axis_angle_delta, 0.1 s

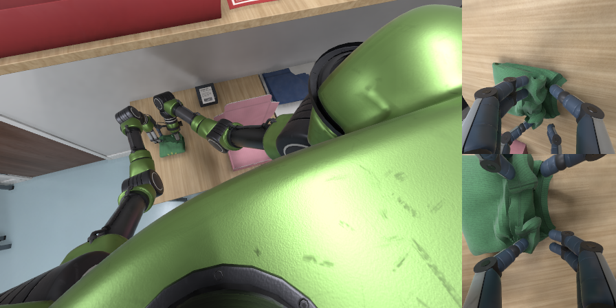R 584 5 847, 15 6 -99, 94 -33 12, 32, tips 0 -25 145, 12 24 147, -12 24 146. L 619 105 846, -33 -1 -94, 87 -40 -30, 33, tips 0 26 146, 12 -24 146, -12 -24 146. Base. Camera 78 -29 1670, 26 -18 -95, -56 -83 0

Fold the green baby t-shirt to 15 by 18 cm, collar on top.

right position: 0.4 -0.1 -0.1; rotation: -0.29 -0.96 0.00 1.5; gripper: 3.5; thumb: 0.0 -0.2 0.0; index: 0.0 0.2 0.0; middle: 0.0 0.3 0.0
left position: 0.4 -0.1 -0.1; rotation: -0.29 -0.96 0.00 4.1; gripper: 3.5; thumb: 0.0 0.1 0.0; index: 0.0 -0.2 0.0; middle: 0.0 -0.2 0.0
